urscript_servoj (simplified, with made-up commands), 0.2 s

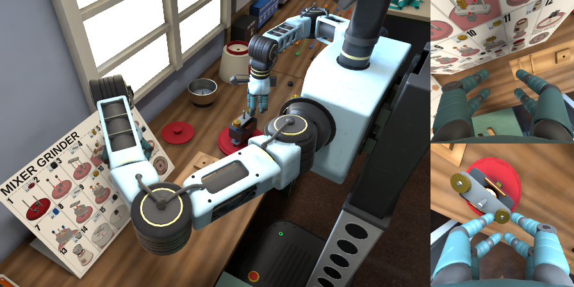R joints 76 42 -82 133 -99 96 -38, 320 -96 134, 1 0 -100, 62 -79 0, 25, tips 18 -21 131, 19 21 131, -19 9 128, -19 -9 128. L joints 82 77 -73 110 -88 99 -70, 426 358 200, -1 0 -100, -23 -97 0, 43, tips 19 30 131, 19 -30 131, -19 -29 131, -19 30 131. Torso joints 668. Base. Camera -69 674 815, 42 -57 -70, -81 -58 0
right: servoj([1.3260, 0.7353, -1.4268, 2.3232, -1.7272, 1.6779, -0.6703])
right: rq_move(198)
right: set_thumb([0.018, -0.021, 0.131])
right: set_index([0.019, 0.021, 0.131])
right: set_middle([-0.019, 0.009, 0.128])
right: set_ring([-0.019, -0.009, 0.128])
left: servoj([1.4367, 1.3436, -1.2810, 1.9218, -1.5399, 1.7362, -1.2284])
left: rq_move(157)
left: set_thumb([0.019, 0.030, 0.131])
left: set_index([0.019, -0.030, 0.131])
left: set_middle([-0.019, -0.029, 0.131])
left: set_ring([-0.019, 0.030, 0.131])
set_torso([0.668])
set_base([0.000, 0.000, 0.0000])

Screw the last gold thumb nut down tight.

right: servoj([1.3520, 0.7616, -1.4417, 2.3001, -1.7109, 1.6551, -1.3601])
right: rq_move(191)
right: set_thumb([0.018, -0.022, 0.131])
right: set_index([0.019, 0.022, 0.131])
right: set_middle([-0.019, 0.017, 0.130])
right: set_ring([-0.019, -0.017, 0.130])
left: rq_move(156)
